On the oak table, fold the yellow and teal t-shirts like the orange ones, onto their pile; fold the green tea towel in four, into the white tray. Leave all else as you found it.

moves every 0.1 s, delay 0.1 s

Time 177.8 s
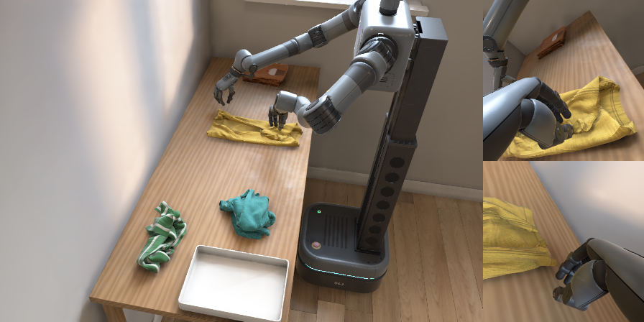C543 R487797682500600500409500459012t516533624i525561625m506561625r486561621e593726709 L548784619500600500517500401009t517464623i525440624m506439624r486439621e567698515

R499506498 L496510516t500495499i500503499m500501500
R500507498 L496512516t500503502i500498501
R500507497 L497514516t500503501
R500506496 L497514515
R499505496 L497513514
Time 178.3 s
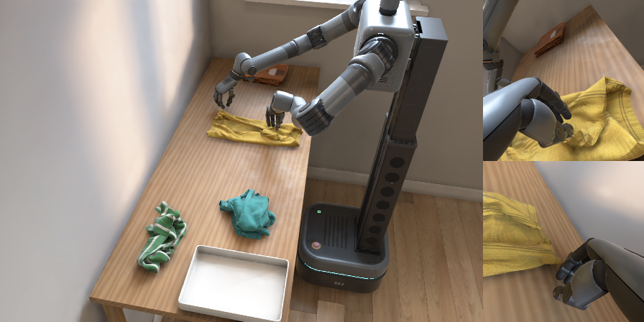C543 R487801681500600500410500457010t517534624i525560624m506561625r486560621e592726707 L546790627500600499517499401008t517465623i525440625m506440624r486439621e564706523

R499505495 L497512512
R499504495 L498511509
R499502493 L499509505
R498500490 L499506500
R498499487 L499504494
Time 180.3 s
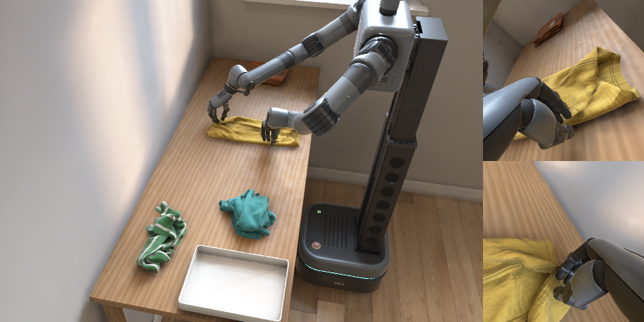C543 R481800651500600500409500458010t517534624i525560624m506561625r486560621e584728690 L540797610500600500519500402010t517466623i525440625m506440624r486439621e569700515

R500489499 L503486488500496500500
R500487499 L504485489499496500500
R500489500 L503486492499497500500
R500494501 L502493496500498500500
hold
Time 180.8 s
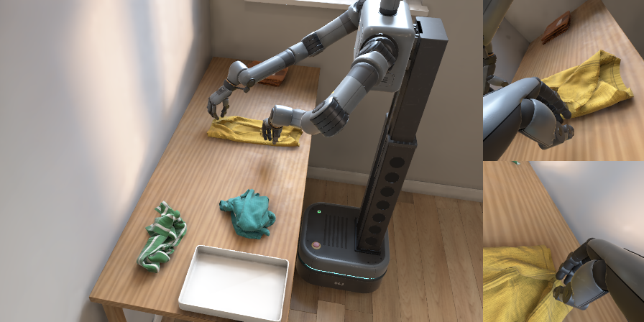C543 R481794651500600500409500458010t517534624i525560624m506561625r486560621e585727692 L542791604500600499525499403010t517466623i525440625m506440624r486439621e573696510

hold
hold
R500501499t500502500i500499500m500499500r500499500 L507501507500498500500t500498500i500502499r500502500
R500501498t501507498i500497499m500498499r500497500 L513501514500495500500t500494499i500505499m500501500r500503500
R500501498t500501500i500499500m500499500 L516500516500494500500t500499500i500501500m500499500
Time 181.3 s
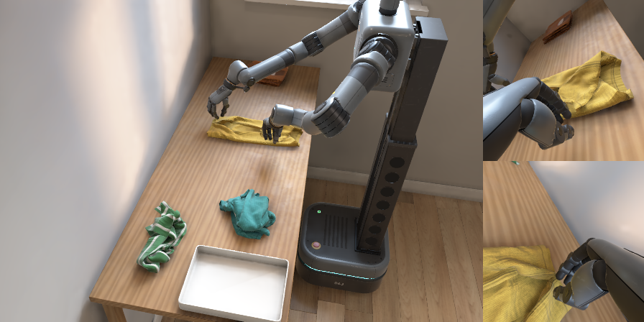C543 R481794651500600500409500458010t517534624i525560625m506561625r486560621e585727692 L543790605500600499527500404010t517466623i525440625m506440624r486440621e574697509

R500501498t501507498i500496499m500498499r500497500 L516499516500494500500t501493498i500504499m500502499r500503500
R500501498t500499501i500500501m500499501 L516500516500494500500t500501501i500501501m500502501
R500501499t500501500i500499500m500499500r500497500 L515501515500494500500t500499500i500501500m500500501r500504500
R499502499t501510497i500494498m500496499r500497500 L514500515501494500500t501490497i500506498m500503499
R499502498t500502501i500496500m500495500r500495500 L514500515501494500500t500498501i500504500m500504500r500505500
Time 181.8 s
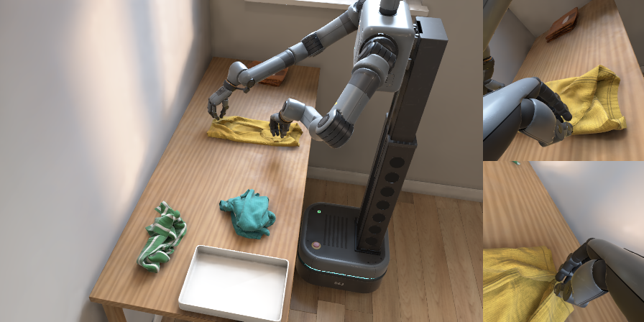C543 R481795650500600500409500458003t517538623i524558625m506559625r487556621e585727691 L551791614500600499538499407003t517462623i524444625m506441625r487444621e579709511

R499502498t500501501 L515502515500493501500t499499501m500505500
R499503498t499500502i500498501m500496501 L515506514500493501500t499500502i500503501m500504501
R499503498t500505498i500497499m500498499 L514509514500493500500t500495498i500504498m500501499
R498503499t502520492i499488495m500494497 L514510514500493500500t502481492i499512495m500505497
R497504499t505531484i498481491m500490495 L514512514500493500500t504472487i499517492m500508496
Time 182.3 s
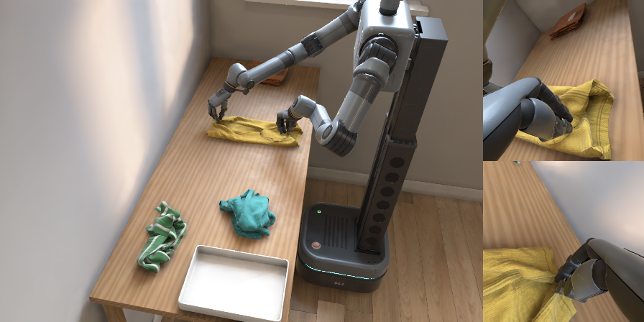C543 R481797649500600500409500458000t517543623i524554625m506553624r487551621e583727689 L559793623500600500550500414000t516458623i524448625m506447624r487449621e586723516

R498504499t504524489i499485494m500492497 L513513512500493500500t504476489i499515493
R499502499t503515493i499490496m500495498 L508507507t503486494i499510496m500504499
Rt502506497i500495498m500498499 L503502503t502494498i500505498m500502500
R500500500t501499500i500499500m500499500 Lt501500500i500502500m500500501
Rm500500499
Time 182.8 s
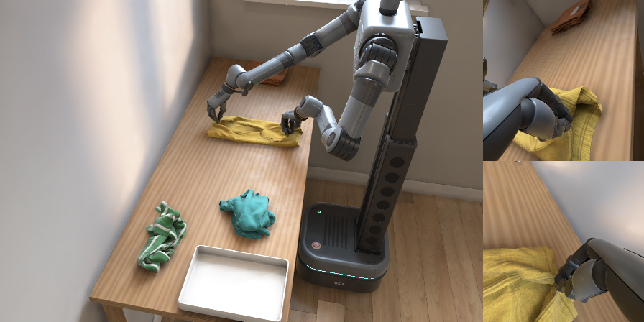C543 R480798648500600500410500457000t516545622i524553625m506552624r487551621e583726687 L563797627500600500557500418000t516456622i524448625m506448624r487449621e590729520

R500502500t500501499m500500499 L500502499t501499499i500502499
R500509500m500499500 L500509499i500502499m500500499
R500515500t501507497i500495498m500498500r500496500 L500515500m500501499
R500512500t503520491i499488494m500494497 L500513500t500498499
R500504500t505532484i498481491m500491495 L500507500t501492497i499506498m500502499r500504500
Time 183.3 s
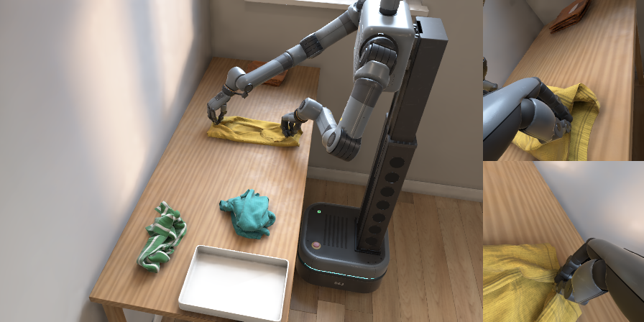C543 R480802648500600500409500458000t516543622i524553625m506552624r487551621e582726685 L563801627500600500557500418000t516458623i524447625m506448624r487449621e591730521

R500499501t506532483i499481491m500491495 Lt503479491i499514494m500506497
L500502500t506468483i498520490m500509495
R500501500i498480490 L500502500t506468483i498520490m500509495
R500502500 L500502500
R500502500 L500502500i498521490
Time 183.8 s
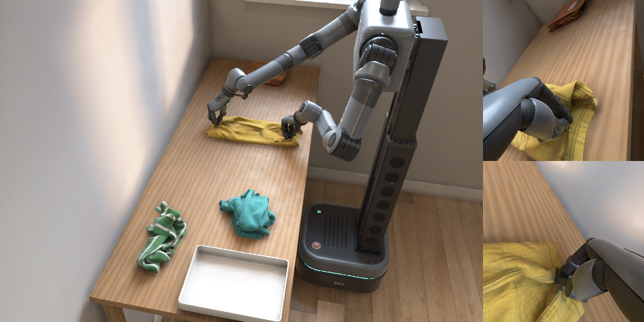C543 R480803648500600500409500458000t515548621i524553625m506552624r487547621e582726684 L563803627500600500557500418000t515453621i524449624m506448624r487453621e591731521

R500502500 L500503500t507471484m500510495
R500502500 L500503500
R500502500
hold
R500502500
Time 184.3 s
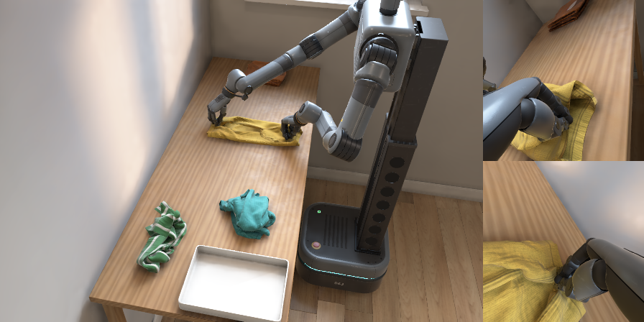C543 R480804648500600500409500457000t515548621i524553625m506552624r487547621e582726683 L563804627500600500557500418000t515453622i524449625m506448624r487453621e592731522

L503502499
R500502500 L505502499
L507502499
R500502500 L507502498
L507503498
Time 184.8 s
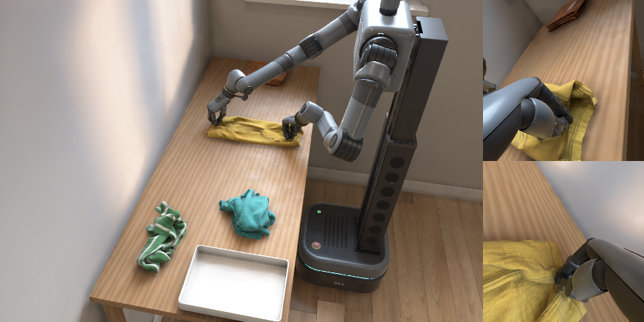C543 R480804648500600500409500457000t515548621i524553625m506552624r487547621e582726683 L565804627499600500557500418000t515453622i524449625m506447624r487453621e593732521

L507503498
L507502498
Rm500490495 L507503498
R501503500 L507503498
L507503498
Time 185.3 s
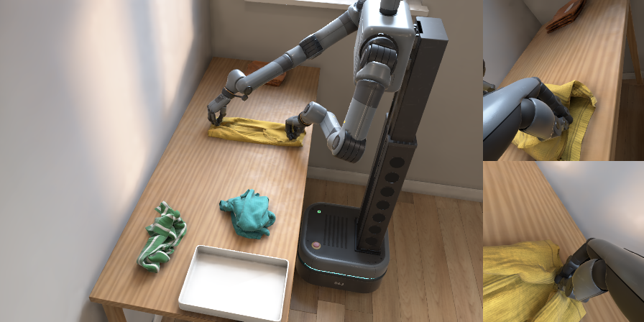C543 R480804648500600500410500457000t515548621i524553625m506552624r487547621e582726683 L568804627499600500557500418000t515453622i524449625m506447624r487453621e595732520

R500502500 L507503498
R500502500500501499500 L507503498
L505503498
hold
hold
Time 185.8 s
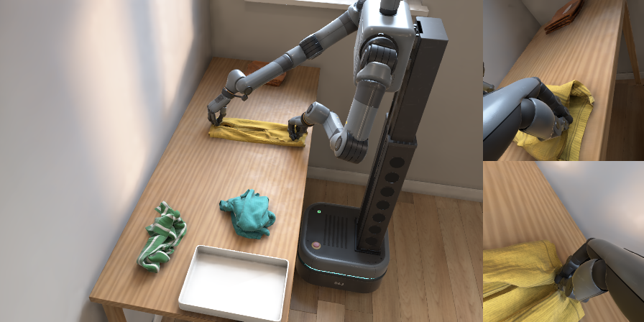C543 R480804648500600500409500458000t515548621i524552625m506552624r487547621e582726683 L570804626499600500557501418000t515453621i524449625m506447624r487453621e597732520

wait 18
R502488502500501500500t506526486i499482491m500491495r500501500 L497488496500498499500t507474485i498519490m500509495r500499500
R503474504500502500500t504514494i499489495m500495497r500503500 L491475493500496499500t505485493i499511494m500505497r500497500
R502471506500503500500t502495501i500501499m500504500r499510501 L486472493500496499500t503505501i500497499m500497500r499492500
R503478506t502491502i500502500m500503500r499507500 L484478492500496499500t502508502i500497500m500498500
R503483506500502500500t501486502i501507500m500508500r499510500 L478483490500495500500t502513502i501492500m500493500r499490500
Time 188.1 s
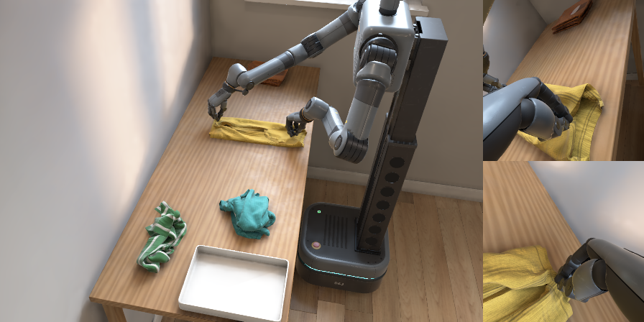C543 R480795650500600500408500461000t516546622i524554625m506553624r487551621e584727689 L567796624501600500560500420000t515454622i524447625m506446624r487450621e595729517

R503487506500502500500t501493501i500503500m500503500r500503499 L474486488500495500500t501507501i500497500m500498500r500496500
R503489508500502499500t500491500i501507500m500507500r499507500 L471488487499495500500t500509500i501493500m500493500r499493500
R503489509500502499500t500497500i500502500m500502500r500502500 L469490486499495500500t500503500i500498500m500498500r500498500e487484493
R504490509500502500500t500493500i501506500m500506500r499506500 L467490486500496500500t500507500i501494500m500494500r499494500
R504492509500502500500t500497500i500503500m500503500r500503500 L465491486500496500500t500503500i500497500m500498500r500497500
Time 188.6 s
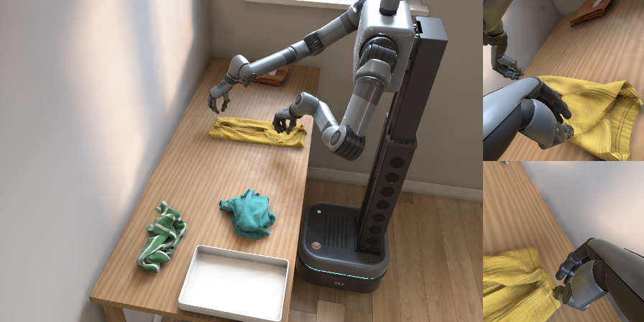C543 R482788654500600500407500464012t517533623i525561624m506561624r486561621e587728695 L553788617501600500567499426011t517467623i525439624m506439624r486439621e590722513

R503493509500502500500t500495500i501506500m500505500r500505500 L465492488500495500500t500506500i501494500m500494500r499494500
R503492508500502500500i500503500m500502500 L465492489500495501500t500502500i500498500m500497500r500497500
R503492508500502500500t500495500i500505500m500504500r500505500 L464492491500495501500t500505500i500495500m500495500r500495500
R503493508500503500500t500497500i500502500r500503500 L464492494500495500500t500503500i500497500r500498500
R502493506t500496500i500504500m500505500r500504500 L465492499500496500500t500505500i500495500m500496500r500496500
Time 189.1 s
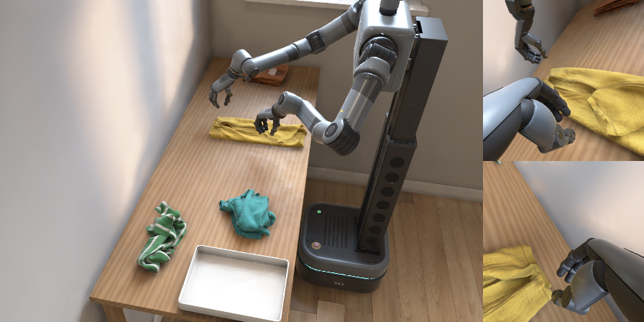C543 R484783658500600500405500468023t517527623i525567624m506566624r486567621e590728700 L534784610501600500573499432022t517472623i525434624m506433624r486433621e584715512

R501492505500502500500m500503500 L467492502500496500500t500503500i500498500
R500492505500502500500t500497500i500503500m500503500r500503500 L469492504500496500500t500503500i500497500m500497500r500497500e483497510
R501492504500502500500t500497500i500503500m500502500r500502500 L469492505500496501500t500503500i500498500r500497500e483497511
R501492504500502500500m500502500r500502500 L469491506500497501500i500498500m500498500
R501492504t500497500i500502500m500502500r500502500 L469491507500497500500t500503500i500498500m500498500r500498500
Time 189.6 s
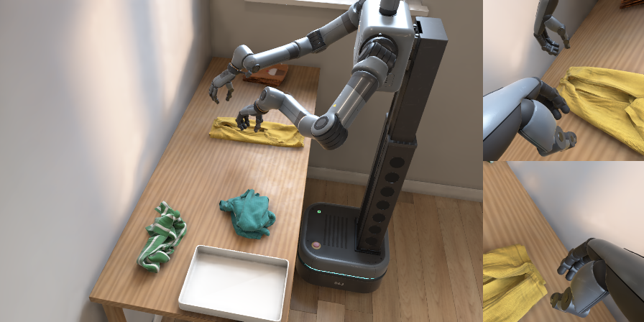C543 R484779661500600500404500472033t517523623i526572624m506571624r485572621e591729702 L516779611501600500578499438033t517478623i526429625m506429624r485428621e575713516

R501492503500502499500m500502500 L468492507500497500500i500498500
R501492503t500498500i500502500m500502500r500502500 L468492508500497500500t500502500i500498500m500498500r500498500
R500492503500502500500 L468492508500497501500
R500493503t500498500i500502500m500502500r500502500 L468492509500497501500t500502500i500498500m500498500r500498500
R501493502500502500500 L468493510500497500500
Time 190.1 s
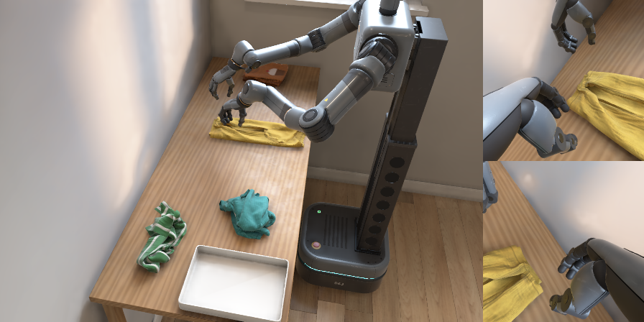C543 R485775663500600500403500476039t517519623i526575624m506574624r485575621e591728704 L497775615501600500582499443039t516481623i526426625m506426624r485425621e565713527

R501493502500502500500t500497500i500502500m500502500r500502500 L467493511500497500500t500503500i500498500m500498500r500498500
R501494502500502500500 L467493512500497501500t500502500
R500494501 L470493512500497501500i500499500
R500496500500501500500 L481496508e490495515
L494498503
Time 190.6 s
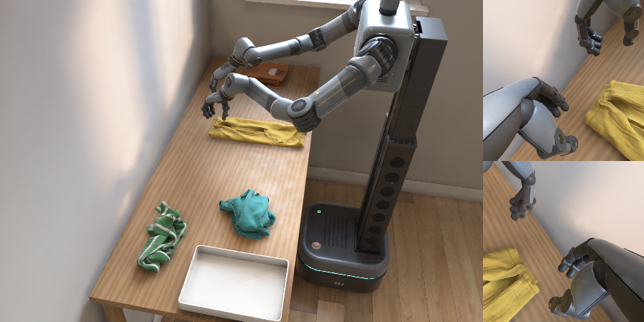C543 R485771664500600500402500479044t516517623i526577625m506577624r485577621e591728705 L480771621501600500585499447043t516483623i526424625m506424624r485423621e556711539

hold
hold
hold
hold
R499500501 L499501500
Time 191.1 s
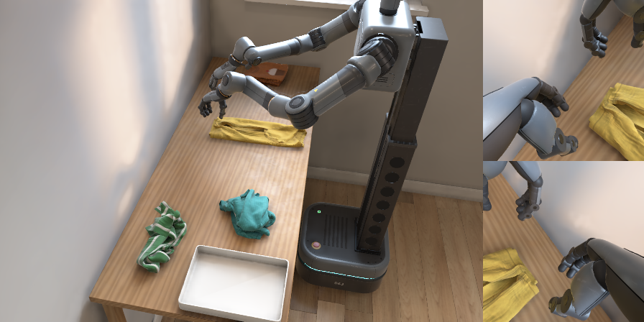C543 R485771664500600500402500479044t516517623i526577625m506577624r485577621e591728704 L479771621501600500585500447043t516483623i526424625m506423624r485423621e556711539

R497500501 L497501500 B498500500
R495499501 L495500501 B495500500
R493499501 L493499502 B492500500
R491499501 L491499502 B489500500
R489500502 L490499502 B487500500
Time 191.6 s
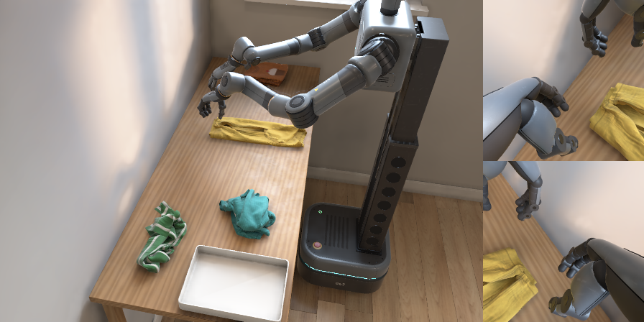C543 R484771664500600500402500479044t516517623i526577625m506577624r485577621e591727703 L478771622501600500585499447043t516483623i526424625m506423624r485423621e557711540

R488499503 L488499502 B487500499
R487499503 L486499503 B486500499
R485500503 L485500504 B485500499
R485500503 L486500503 B485500500
R487499503 L487499502 B486500500
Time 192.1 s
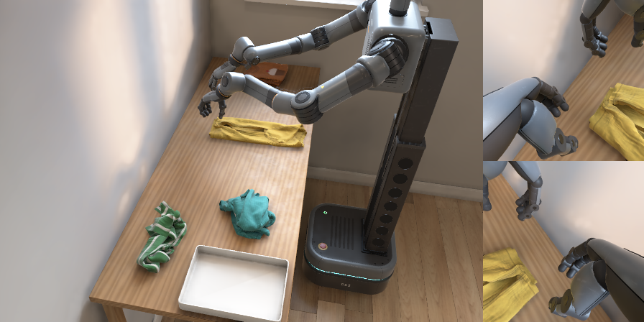C543 R485771664501600500402500479044t516517623i526577625m506577624r485577621e594723698 L479771622501600500585499447043t516483623i526424625m506423624r485423621e562710545

R488499502 L488500502 B487500500
R489500502 L489500502 B488500500
R490500502 L491501502 B490500500
R493501502 L493500502 B492500500
R495500501 L495500501 B495500500
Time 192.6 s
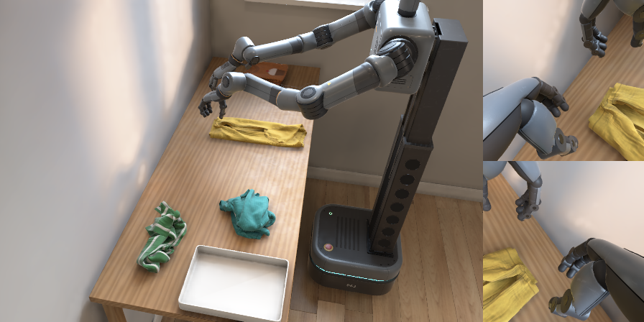C543 R485771664500600500402500479044t516517623i526577625m506577624r485577621e595719693 L479771622501600500585499447043t516483623i526424625m506423624r485423621e566708549

hold
L499500500
hold
hold
hold
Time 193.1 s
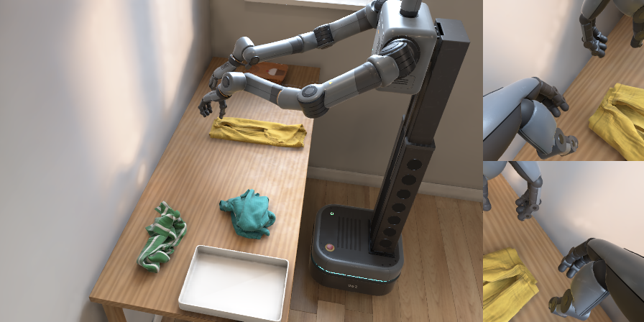C543 R485771664500600500402500479044t516517623i526577625m506577624r485577621e595718691 L479771622500600500585500447043t516483623i526424625m506423624r485423621e567708551

hold
R501501500 L501501500
R500506500e500506500 L500506500e500506500
R500514500e500515500 L500514500e500515500
R500522500e500521499 L500522500e500521500
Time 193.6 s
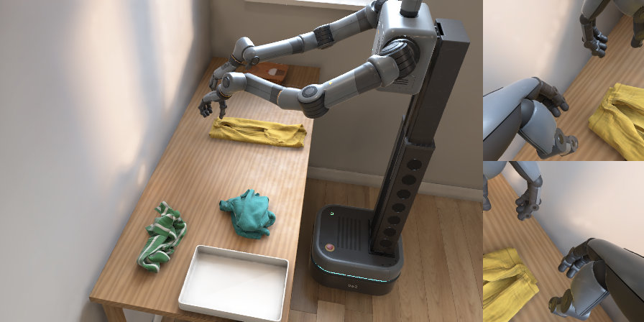C543 R485773664500600500402500479044t516517623i526577625m506577624r485577621e595721691 L479773622500600500585500447043t516483623i526424625m506423624r485423621e567711551

R499526500e500522498 L500526500e501523502
R500525500e500521499 L500525500e500522502
R500520499e500520500 L500521500e500520500
R500519500e500520500 L500519500e500520500
R501520500e500521500 L500519500e500521500
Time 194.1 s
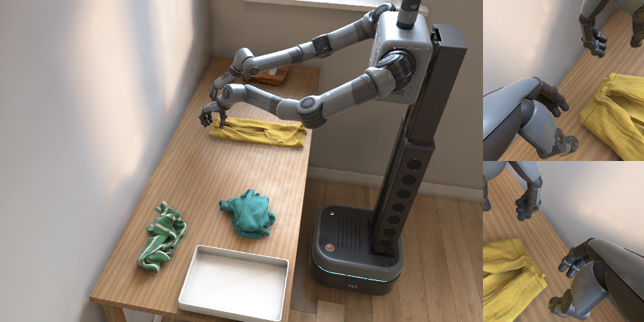C543 R485785664500600500402500479044t516517623i526577625m506577624r485577621e595730691 L479785622501600500585500447043t516483623i526424625m506423624r485423621e567721551

R501520500e500521501 L500520500e500521500
R500516500e500520502 L500516500e499518498
R500508500e500514502 L500508500e499512497
hold
hold
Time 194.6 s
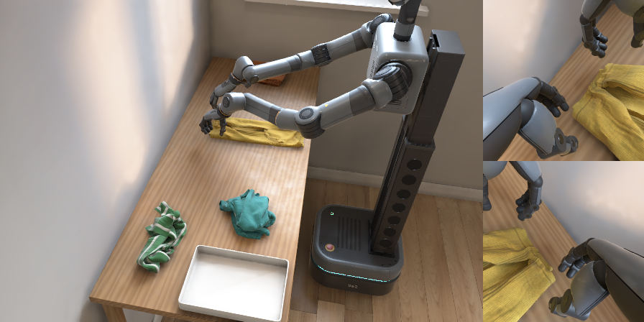C543 R485794664500600500402500479044t516517623i526577625m506577624r485577621e595741691 L479794622500600500585500447043t516483623i526424625m506423624r485423621e567731550

hold
hold
R497505496 L498504506
R494508492500501500500 L496507511
R493508490 L496508514500499500500
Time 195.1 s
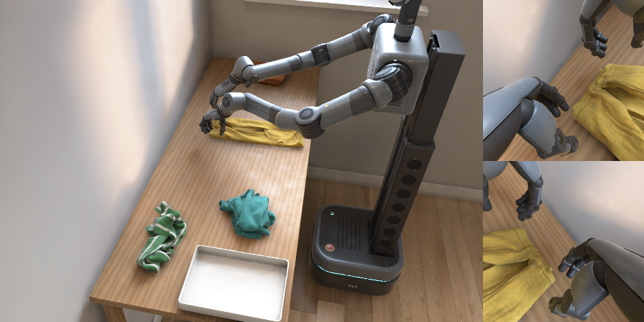C543 R484795663500600500402500479044t516517623i526577625m506577624r485577621e594740689 L479794624501600500585500447043t516483623i526423625m506423624r485423621e567731554

R494508491500501500500 L496508514
R494508490 L496507514
R494506491500501501500 L496507512
R496504495 L498504507500499501500
hold
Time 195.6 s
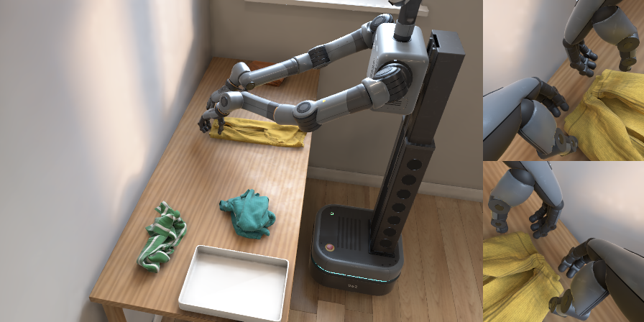C543 R481798658500600500402500481044t516517623i526577625m506577624r485577621e592738683 L476798630501600500585499448043t516483623i526423625m506423624r485423621e566731562

L500500500500500500500
L500500500
hold
R500501500 L500501500
R500505500 L500505499
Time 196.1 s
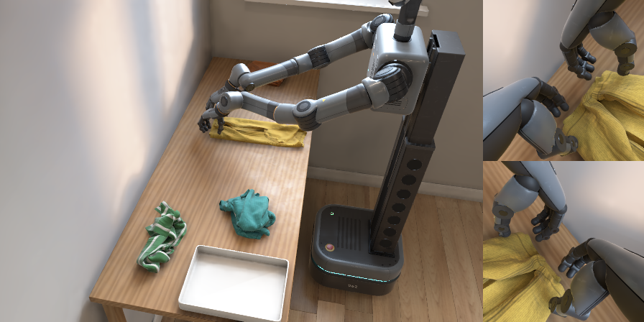C543 R481799658500600500402500481044t516517623i526577625m506577624r485577621e591738682 L476799631500600500586500448043t516483623i526423625m506423624r485423621e566732563

R500510499 L500510500
R501512499 L501513500
R501512500 L501512501
R501509501 L500509500
R500504500 L500505500
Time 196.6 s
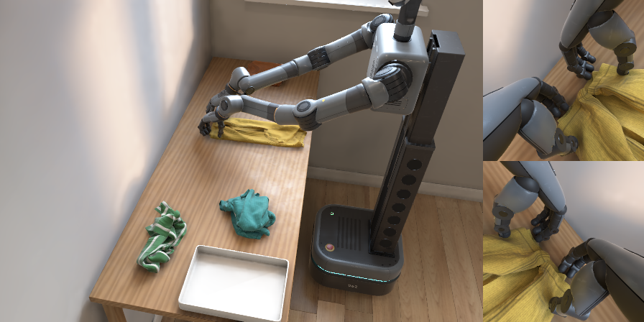C543 R481804658500600500402500481044t517516623i526577625m506577624r485577621e591738680 L476804631500600500586500448043t516483623i526424625m506423624r485423621e567733566

R500504500 L500504500
Rt500500501
Lt501500501
hold
R500505501t501501500 L500505499
L500505499
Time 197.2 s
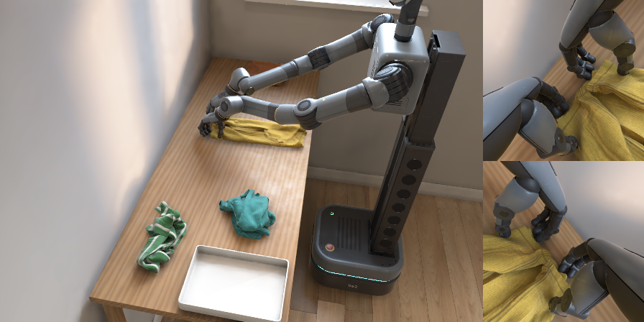C543 R481804658500600500402500481044t516517624i526577625m506577624r485577621e591738678 L476804631500600500586500448043t516483624i526424625m506423624r485423621e567733567

Li500499500
Rt500502500i500498500m500498500r500498500 Lt501499500i500502500m500502500r500502500
Rt501506500i500497500r500495500 Lt501494499i500503500m500501500r501506500
R500504500t501514498i499493499m500497499 L500504499t501489498i500506499m500503499
Rt502519496i499491498m500495499r500496500 Lt501485497i499507499m500503499
Rt502519496i499490498m500494499r500496500 L499504500t501486497i499507499m500504499r500502500
R499504501500500500500t501511497r500496500 L499504500t501487498i499507499m500505500r500502500
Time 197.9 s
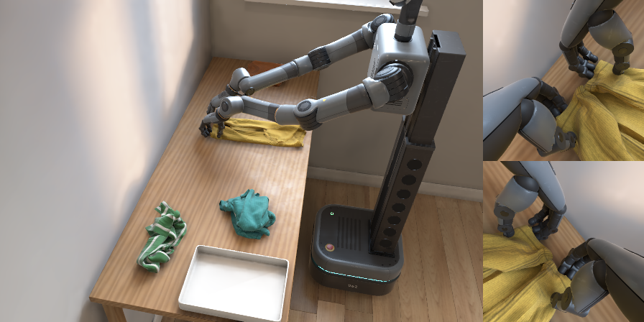C543 R481804658500600500402500481028t517527622i526570624m506573624r485572621e591738679 L477804630500600500586500448030t517474622i526429624m506426624r485429621e567733566

Rt500502500i500498500m500497500r500496500 Lt501494499r500503500
R501503500t499497502i500500501r500495500 Lt500500501i500502500r500504500
Rt499494503i500502502m500499501 L501504499t500503501r500504500
R500504501t499493502r500497500 Lt500505502i500499501r500504500
R500505501t499494502i500501501m500499501r500497500 Lt500506502m500501501
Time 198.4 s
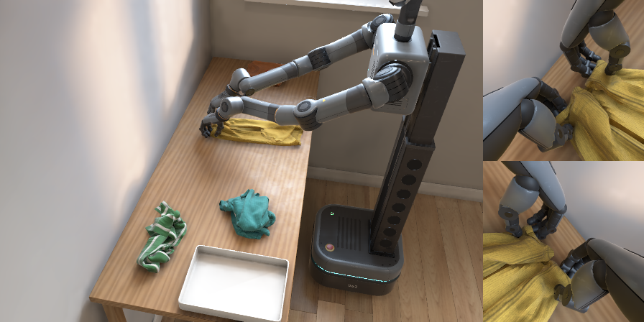C543 R481804658499600500402499481015t518535621i525566624m506568624r486565621e591738679 L476804630500600500586500448016t518465621i525434623m506431624r486434621e567734566

L500505500
Rm500499500 Lt499506502r500501500
R501505501t499494501i500502500m500500499r500501500 Lt499506502i500498501m500499500r500499500
Rt499492502i500503501m500502500r500505500 Lt499508502i500497501r500496500
Rt499490501i500504500m500503500r499508500 Lt500510502i500497500m500498500r499494500
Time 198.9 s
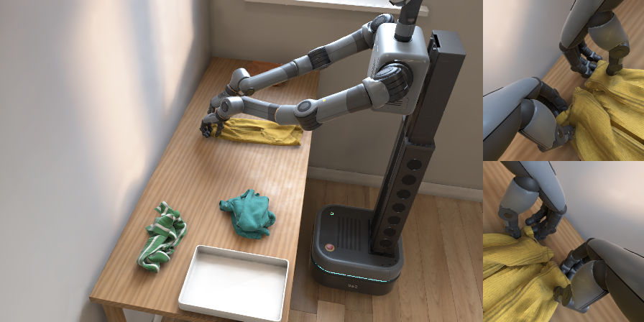C543 R481804658499600500402499481017t517533622i525566624m506567624r486563621e591738679 L476804631500600500586500448018t517467622i525433624m506432625r486436621e567734567

Rt500491502i500504501 Lt500510501i500497500
R501506501t500490501i500504500 L501505498t500511501i500497500r500497500
Rt500496501i500501500r500498500 Lt500508502i500501500m500502500r500501500
Rt500496501i500499500m500498500r500498500 Lt500504501i500501500m500501500r500503500
R502505501t500501501i500498500m500499500r500495500 Lt500495500i500504500m500502500r500505500
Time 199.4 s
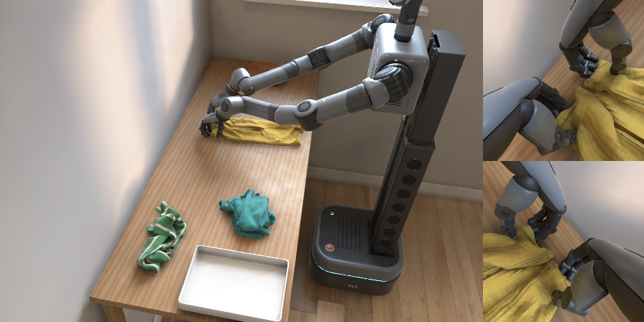C543 R481804658499600500402499481026t517527623i526570625m506570624r485570621e591738679 L477804630500600500586500448027t517474623i526430625m506430625r485430621e567734566

Rt500506499i500495499m500498499r500496500 Lt501489498i500506499m500503499
Rt501512497i499492498m500497499r500496500 Lt501483496i499509498m500505499r500503500
Rt502519494i499488497m500494499 Lt502480494i499511497m500506498r500502500
Rt502521493i499488497m500494499r500498500 Lt502482494i499511497m500506498r500503500
R500504501t502520492i499487496m500493498r500498500 L500504499m500505499r500503500
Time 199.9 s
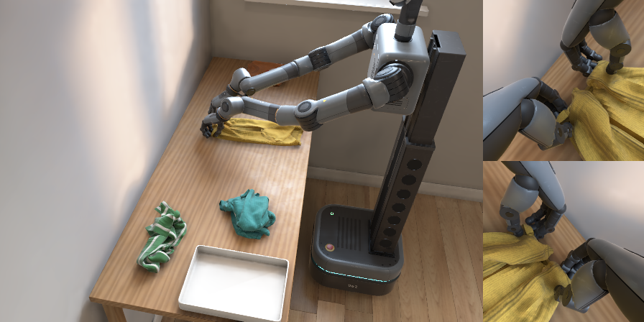C543 R482805658500600500402500481009t518538620i525562623m506566623r486564621e591739679 L477805630500600500586500448006t518459620i525439623m506436623r486436621e567734566

Rt502515494r500497500 Lt501492497i499507498r500504500
Rt501510496i499491497m500496499r500496500 L501504498t500496499i500505499
Rt501506498i499493498m500498500 L500505499t500499500i500504499m500501500r500503500
R501504501t500501500i500495499r500497500 Lt500502501i500503500
Rt500501500m500499500 Lr500502500
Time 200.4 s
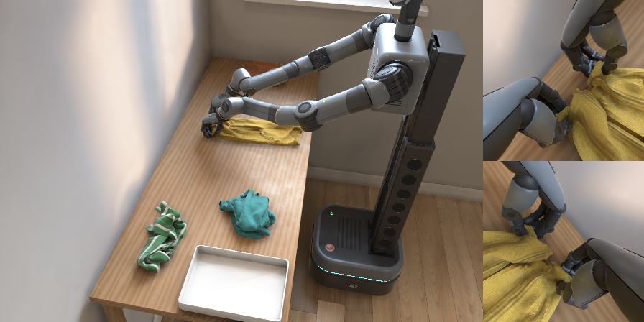C543 R482805658499600500402499481002t518543620i525561623m506562623r486560621e592739680 L477805630500600500586501448002t518457620i525439623m506439623r486440621e567734565

R500505502 L501505498m500501500
R501505502t501505499i499493499m500498500 L501506498t500497500i500504499m500502500
Rt502513495i499489497m500495499 L501506498t501489496i499508497m500504499
Rt503520490i499484494m500493497r500499500 Lt502482492i499513495m500506498
Rt503523488i499482493m500492497r500498500 L501506498t503477488i499517494m500508497r500501500
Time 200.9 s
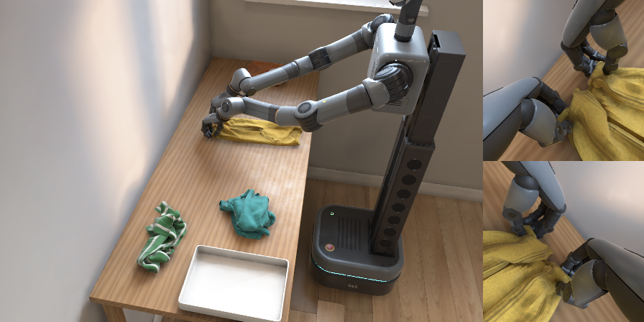C543 R482805658499600500402499481001t518542621i525560624m506561624r486558621e592739680 L477804630500600501586501448001t518457621i525440624m506440623r486442621e568734565

R501505502t503524488m500492497 L501505498t503477488i499517493
R502505502 Lt503476488i499518493m500508497
Ri498481493m500491497r500499500 L501506498i498519493r500501500
Rt503524487i498480492r500499500 Lm500508497r500502500
Rt503525487 L501505498t503475487i498520492m500509496
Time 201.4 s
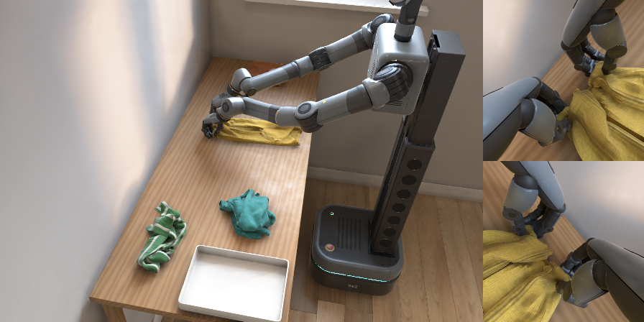C543 R482804658499600500402499481000t518543621i525560624m506560624r487556621e592740681 L477804630499600501586501448000t518456620i525439624m506442623r487443621e568734564

Ri498480492m500490496r500499500 Lr500502500
Rr500499500 Li498521492
hold
Ri498479492r500499500 L500506498
Rt504526486 Lm500509496
Ri498479491r500499500 Lt503474486
Rt504527486m500490496
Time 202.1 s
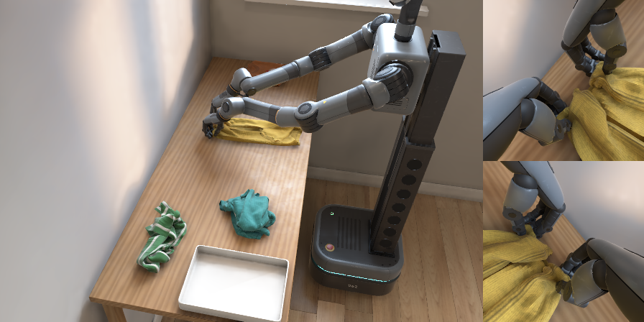C543 R482804658499600499402499481000t518543621i525559625m506560624r487554621e592740681 L477804630499600501586501448000t518456621i525439625m506442624r487446621e568734564

Rr500499500 Lr500501500
R501504502 L501505498
R502498502501500500500i498479491m500489495 L501498497499500500500
R502490503501501501500 L501491497499500502500
R503484503501501502500 L501484497i498521491
R503481502501500502500 L502482497500500503500m500509496
R504482501501500503500 L503482498500500504500
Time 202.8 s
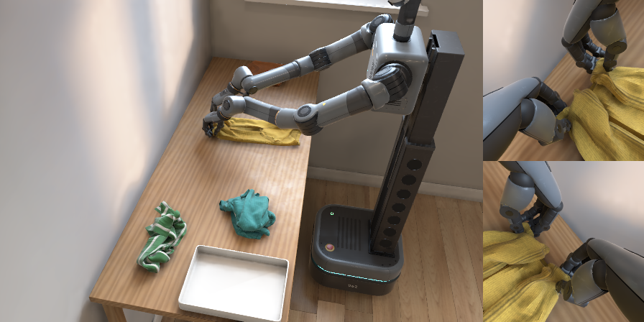C543 R483801659497600501402498482000t518543621i525559625m506559625r487553621e594742685 L478801629498600500585502448000t518456621i525439625m506442623r487447621e568734560

R504483501501500504500 L504483497500500504500
R506485500501500505500 L505484497501500505500
R507484500501500505500 L507485497501500505500
R510484500501500505500 L509484496501499505500
R511484500502500505500 L510484496501499506500
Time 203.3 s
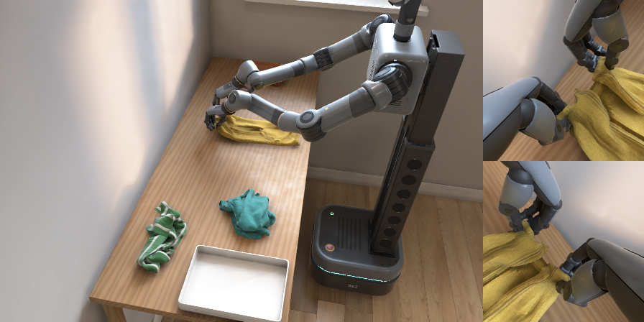C543 R485791659490599502402490481000t518543621i525559625m506560625r487553621e599745691 L480792628489599501585510448000t518456621i525439625m506442624r487447621e569735551

R512486500502500505500 L511486496501500506500
R512487499501500505500 L511486497500500505500
R508492500 L507492497500500503500
R503497501500500501500 Lm500510496
hold
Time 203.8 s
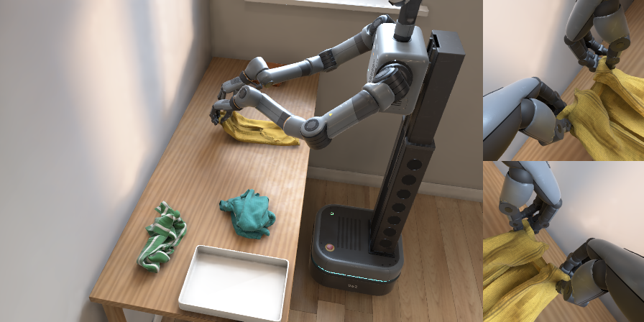C543 R491784658481598504403482481000t517543621i525560625m506560625r487553621e605749697 L485784627480598503584519449000t518456621i525439625m506442624r487447621e572736543

L499500499
hold
Li498522491
hold
R506494499501500503500 L506494498500500503500
